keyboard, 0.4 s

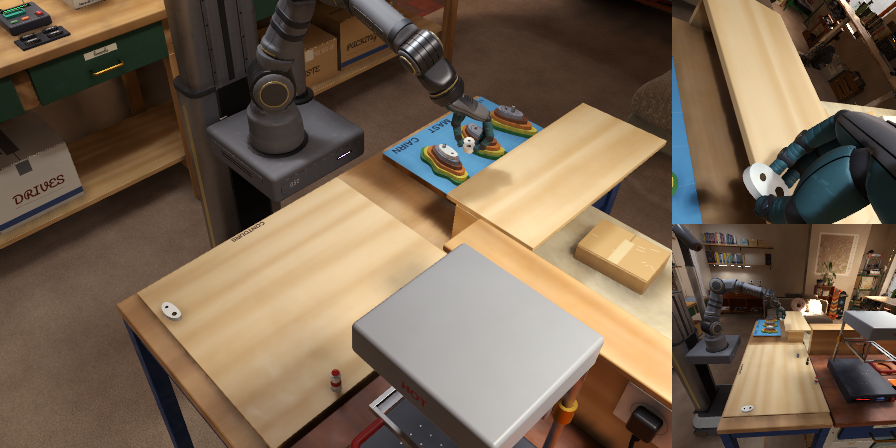R 243 751 1017, -1 100 -1, 97 0 -22, 17, tips 12 25 104, 17 55 105, 3 54 105. Base. Camera 916, -2 69 73, 100 2 0

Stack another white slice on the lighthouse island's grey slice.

> d65 f5 w97 q25 x14
